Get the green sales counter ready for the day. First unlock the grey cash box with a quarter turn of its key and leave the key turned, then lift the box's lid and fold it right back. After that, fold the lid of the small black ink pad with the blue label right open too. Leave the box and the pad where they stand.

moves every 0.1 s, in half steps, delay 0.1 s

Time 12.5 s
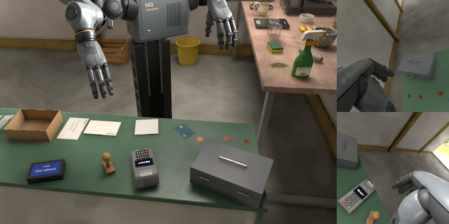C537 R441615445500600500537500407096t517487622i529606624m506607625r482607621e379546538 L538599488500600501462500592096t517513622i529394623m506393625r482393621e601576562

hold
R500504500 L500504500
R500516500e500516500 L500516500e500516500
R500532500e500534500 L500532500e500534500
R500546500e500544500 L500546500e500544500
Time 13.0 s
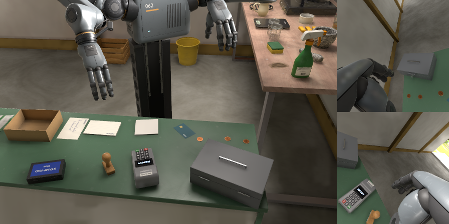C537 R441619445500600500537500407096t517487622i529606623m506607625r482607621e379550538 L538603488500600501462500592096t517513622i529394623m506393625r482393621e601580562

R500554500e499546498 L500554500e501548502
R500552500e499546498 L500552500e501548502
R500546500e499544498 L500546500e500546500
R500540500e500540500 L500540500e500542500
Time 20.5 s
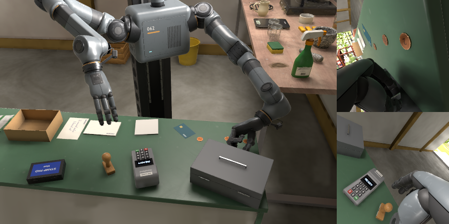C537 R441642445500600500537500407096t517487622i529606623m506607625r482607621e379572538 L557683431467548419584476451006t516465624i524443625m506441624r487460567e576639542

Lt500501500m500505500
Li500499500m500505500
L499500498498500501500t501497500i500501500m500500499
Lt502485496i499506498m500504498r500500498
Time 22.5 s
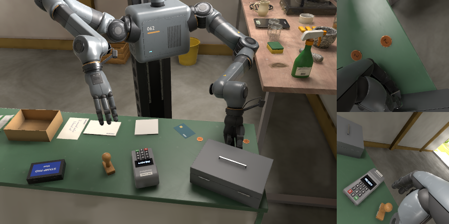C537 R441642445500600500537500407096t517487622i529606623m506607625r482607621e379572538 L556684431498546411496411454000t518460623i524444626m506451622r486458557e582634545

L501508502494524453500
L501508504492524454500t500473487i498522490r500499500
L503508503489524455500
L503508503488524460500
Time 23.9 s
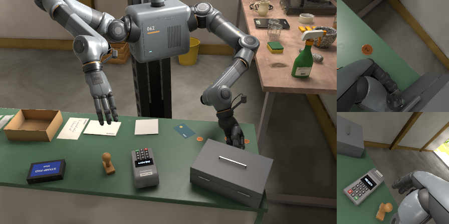C537 R441642445500600500537500407096t517487622i529606623m506607625r482607621e379572538 L556684432494537407450419471000t520460623i524443626m506454621r486457557e584633546

Lt496474487i498525488
hold
Lt498475488i498521491m500499501
L502502499t497488495i499512496m500499500
L504504501503500497500t500501500i500501500m500499500
L504504501506498498500i500499500
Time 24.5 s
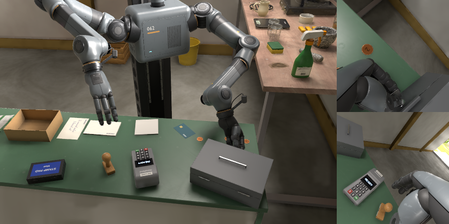C537 R441641445500600500537500407096t517487622i529606623m506607625r482607621e379572538 L556684432494538408450419470000t520461623i524442626m506454620r486457557e584633546

L504502501504498501500t500501500i500498500m500498501
L505498502503496503500t499501500i500498500m500496501
L507498508504494505500t499502500i500497500m500495501
L512494515505494507500t498509500i501492499m500486502r500502504
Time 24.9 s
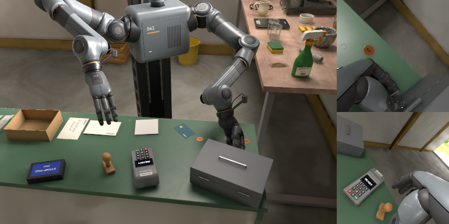C537 R441642445500600500537500407096t517487622i529606623m506607625r482607621e379572538 L557684433496540409453419466002t520464624i525440626m506451621r486457557e584633545

L515492524504496505500t497510500i501494499m500482503r500501505
L515488531504498505500t498507500i500497499m500481503r500501505
L511484530504500505500t498499500i500502500r500501505
L498476520507508502500t499502500i500498500m500485501r500501505
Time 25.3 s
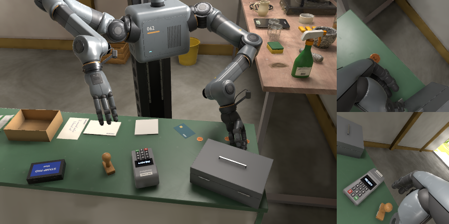C537 R441642445500600500537500407096t517487622i529606623m506607625r482607621e379572538 L560682439496543410457418463022t517472624i525435625m506432624r487458562e589631550

L479466505510516499500t500508500i501492499r500501504
L465462495511522496500t500515500i501486499m500491500
L456464490511526494500t500518500i502483500m500491500
L462470488509522495500t500519500i502482500m500487500
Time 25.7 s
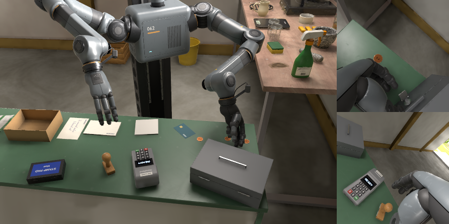C537 R441642445500600500537500407096t517487622i529606623m506607625r482607621e379572538 L553675439484550415449422464045t517484624i526423625m506420625r487459566e588626547

L476478491508514497500t500515500i501485500m500487500
L488490496504508499500r500500501
L493496498m500496500
L498500501
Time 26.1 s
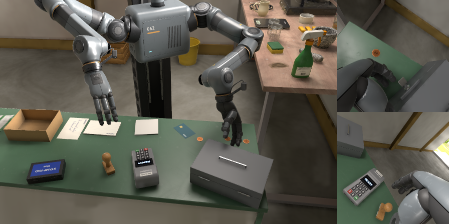C537 R441642445500600500537500407096t517487622i529606623m506607625r482607621e379572538 L549672437479553418446424465074t517498624i528408625m506408625r487459567e587624545

hold
hold
L492504490
L479508478
L472508469
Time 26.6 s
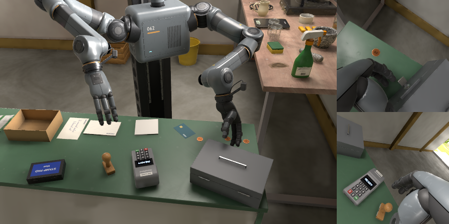C537 R441641445500600500537500407096t517487622i529606623m506607625r482607621e379572538 L548672436479553418446424465074t517499624i528408625m506408625r487459567e584624543

L477506472
L483502476
L488500483
L491498486
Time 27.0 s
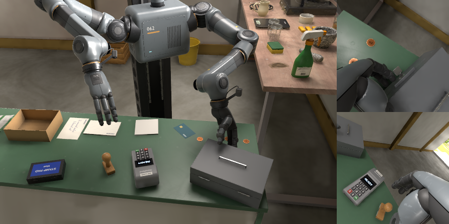C537 R441642445500600500537500407096t517487622i529606623m506607625r482607621e379572538 L543673430479553418446424465074t517499624i528408625m506408625r487459567e579624539

L494494489
L495486493
L498478494500500500500
L499472498498500501500m500502500
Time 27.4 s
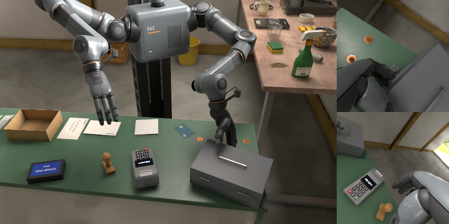C537 R441642445500600500537500407096t517487622i529606623m506607625r482607621e379572538 L543672428479553418446424464076t517499624i528406624m506406625r487459567e577623537

L500466500494502502500
L500472500494502502500m500503500
L500484500496502501500i500503501
L500496500
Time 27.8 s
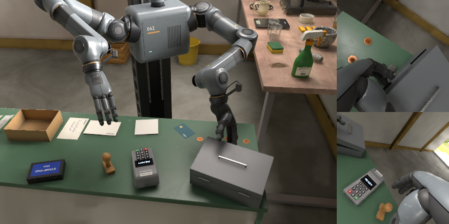C537 R441642445500600500537500407096t517487622i529606624m506607625r482607621e379572538 L542666428478551417446423467075t517499624i528406624m506408624r487459567e579622538

Lm500499500
Li500504500m500499500
L499494498496488501500
L496484495489468506500
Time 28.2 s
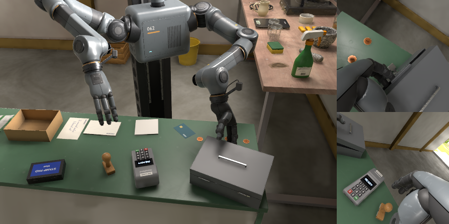C537 R441642445500600500537500407096t517487622i529606623m506607625r482607621e379572538 L543666428480550416448422466075t517499624i528407625m506408625r487459567e578622538

L495478493483456506500i500503500
L495476493482452504500
L495478493480452503500
L495480493478454503500
